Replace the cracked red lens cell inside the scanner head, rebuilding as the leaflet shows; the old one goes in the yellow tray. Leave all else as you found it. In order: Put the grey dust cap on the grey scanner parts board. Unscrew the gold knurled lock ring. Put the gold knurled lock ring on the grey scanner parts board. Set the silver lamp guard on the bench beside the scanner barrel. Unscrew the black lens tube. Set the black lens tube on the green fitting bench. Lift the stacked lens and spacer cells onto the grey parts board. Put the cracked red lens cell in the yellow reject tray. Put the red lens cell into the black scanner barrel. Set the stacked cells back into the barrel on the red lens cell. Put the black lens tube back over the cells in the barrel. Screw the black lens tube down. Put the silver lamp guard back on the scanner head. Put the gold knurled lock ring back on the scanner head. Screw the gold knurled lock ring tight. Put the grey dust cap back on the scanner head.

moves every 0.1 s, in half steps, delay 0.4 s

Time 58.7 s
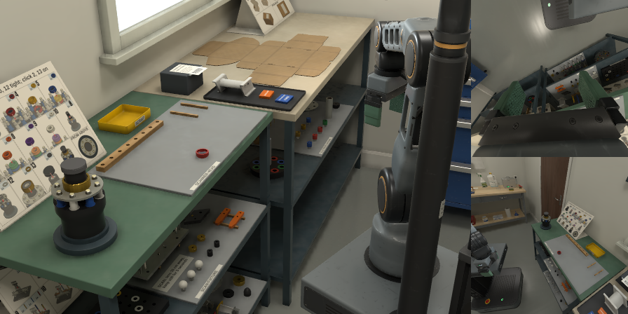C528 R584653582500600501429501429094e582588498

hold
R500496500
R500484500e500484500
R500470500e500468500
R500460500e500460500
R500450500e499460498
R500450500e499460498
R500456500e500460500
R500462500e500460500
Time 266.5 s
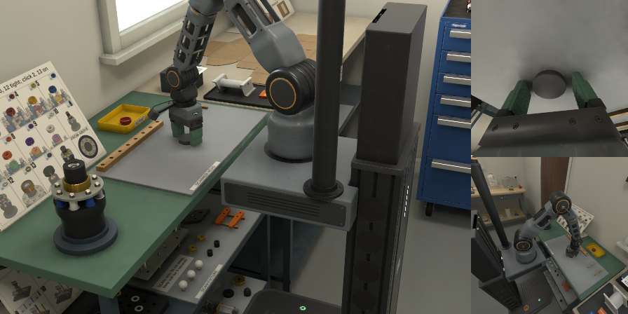C528 R456699651500600499433501574074e490577622

hold
hold
hold
hold
hold
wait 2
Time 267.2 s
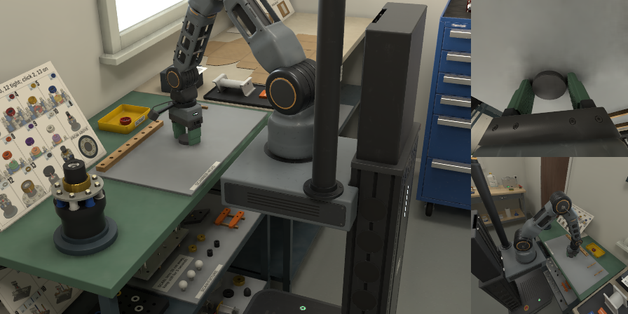C528 R456699651500600499433500574055e490577623

hold
R500466500
R500432498500498500500
R495412487500490500500
R487406472500480500500
R479410453500474500500
R474418440500472500500
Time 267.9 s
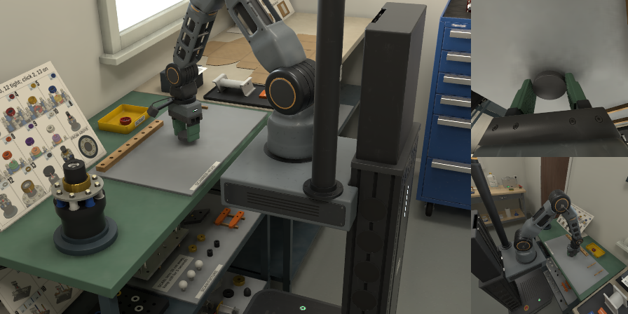C528 R456694651500600500433500574053e491575621

R470426430500470500500
R467432423498468500500
R464438419498466500500
R462442418500466500500
R461446414500464500500
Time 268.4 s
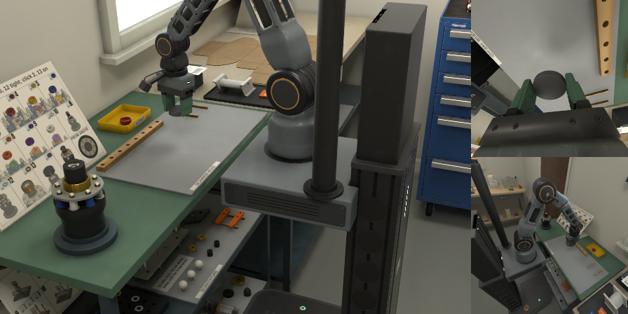C528 R451670640499600501419499558053e503564607

R461450412498464498500
R461452412498464498500
R460456410498462500500
R460458408498462500500
R458462408498464500500
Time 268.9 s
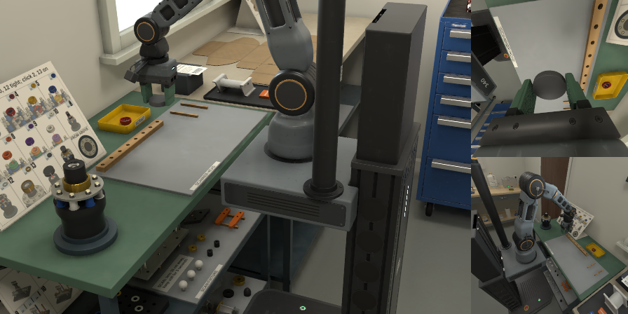C528 R442653617499600501404499529053e510559595

R458466408500464500500
R458468406500462500500
R457470404498462500500
R457474402498464500500
R457478402498464500500
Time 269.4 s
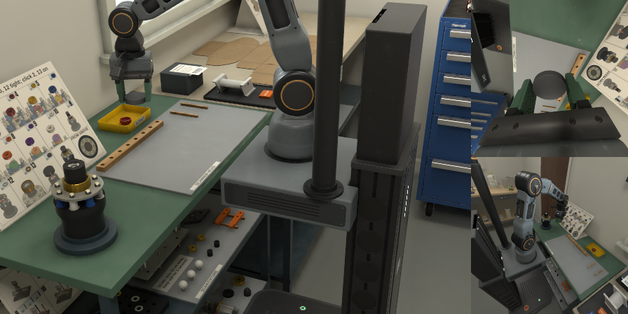C528 R431642592499600501400500495053e510559589

R457482402498466500500
R455488403500468500500
R455496401500468502500
R457508400498468502500
R460522408498470500500
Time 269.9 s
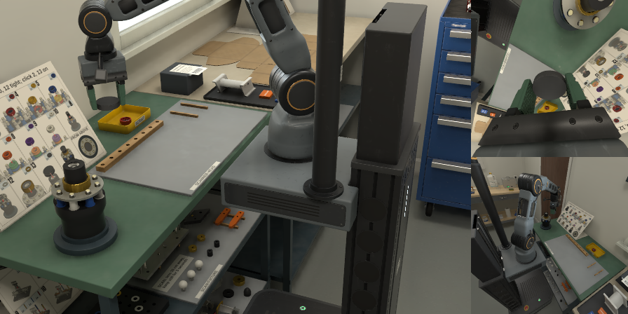C528 R420634565499600500408500461053e502562583

R468544427500476500500
R476564450500480500500
R487572474498486500500
R497568493
R500542500
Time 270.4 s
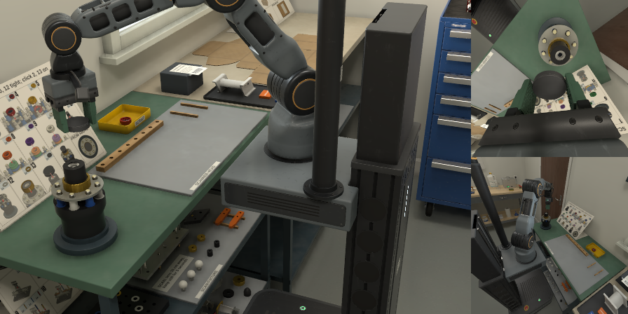C528 R409636539499600501423500436053e488571571

hold
hold
hold
R500504502
R500510502
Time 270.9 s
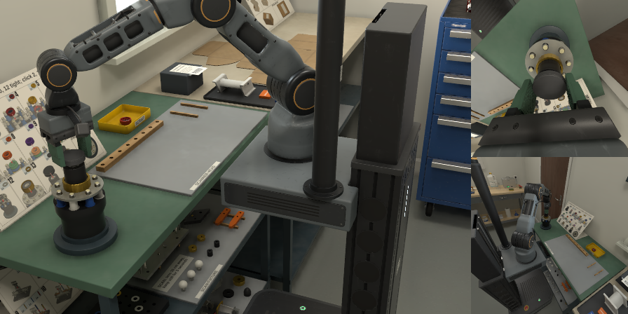C528 R407651534499600500429499430053e482577567

R500516500
R500520500
R502520500
R500514500
hold
hold
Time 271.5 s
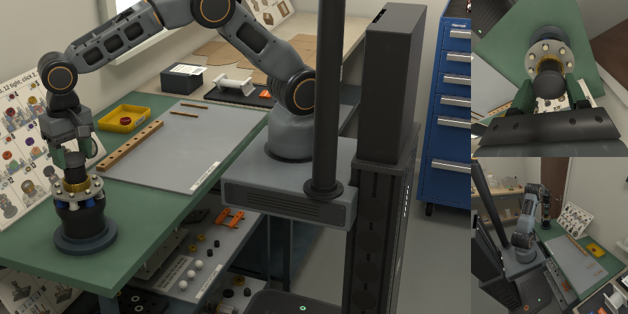C528 R407653534499600500429499430053e481578567

R500512502
R500520502
hold
R500518502
hold
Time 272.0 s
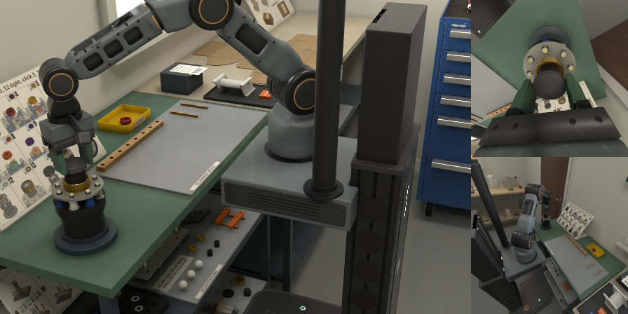C528 R407655534499600500429499430053e480578566

hold
R500506502
R500496502
R500494502
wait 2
R500496502
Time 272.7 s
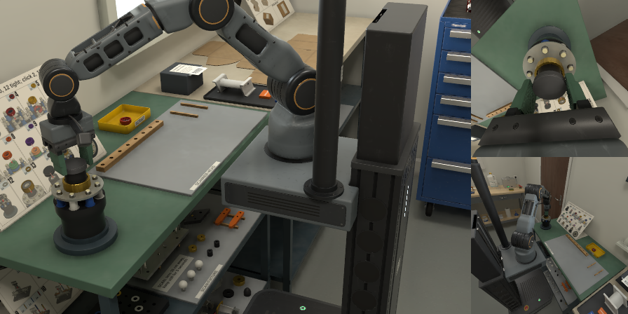C528 R407656534499600500429499430053e480579566

R500498502
R500500502
hold
hold
R500500502500500502515
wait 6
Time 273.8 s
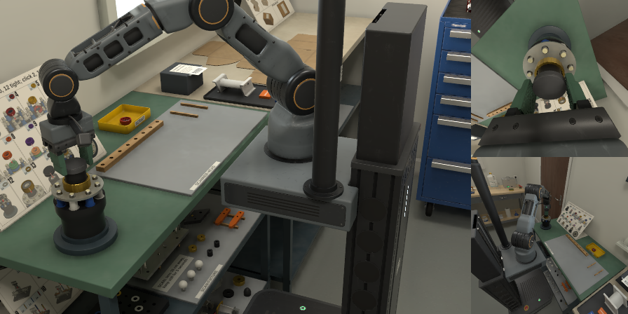C528 R407656534499600501429500430053e481578566

hold
R500482500
R502464500
R511448504
R522442510500500500512
R540442517
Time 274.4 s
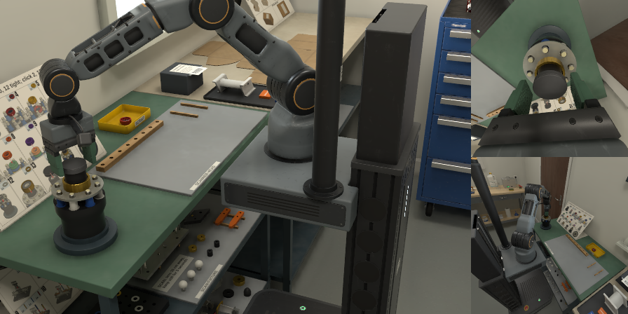C528 R407655534499600500429499430068e481578566

R557450524
R566460528
R569468532
R563478529
R551488521
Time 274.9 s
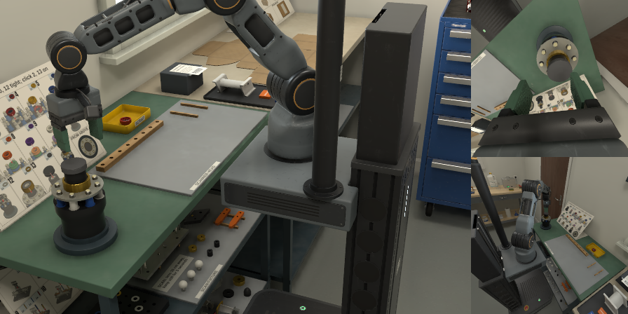C528 R413641537498600500429499430069e488572569

R529496511
hold
hold
hold
hold
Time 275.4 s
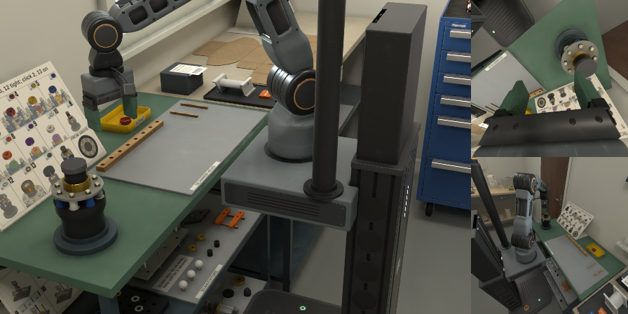C528 R429634544498600500429499430080e504562576

hold
hold
hold
hold
hold
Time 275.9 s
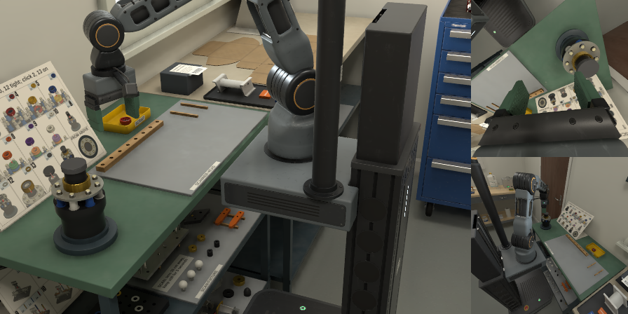C528 R430635544498600500429499430080e505561577

hold
hold
hold
hold
hold
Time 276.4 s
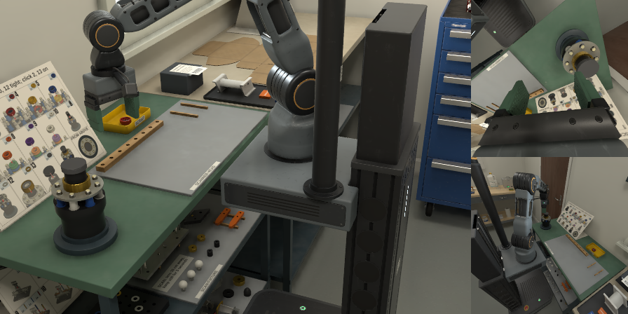C528 R430635544498600500429499430080e505561577

done
